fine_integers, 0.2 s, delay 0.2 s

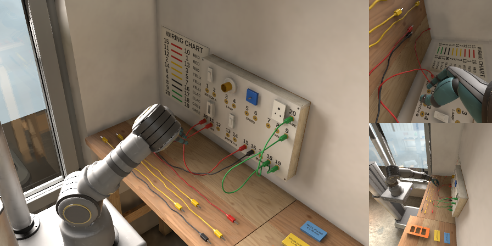R 515 163 163, 61 -37 -70, 52 85 0, 10, tips 13 23 105, 13 55 106, 5 36 62. Base. Camera -183 -690 993, 52 64 -57, 77 -63 0
51456,16305,16335,6418,22697,-2696,987,1333,2336,10495,1265,5547,10573,516,3619,6187,0,0,0

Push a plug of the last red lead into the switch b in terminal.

48635,10686,14246,11518,21002,-4844,994,1343,2315,10494,1273,5577,10548,512,3623,6202,5,-5,-1
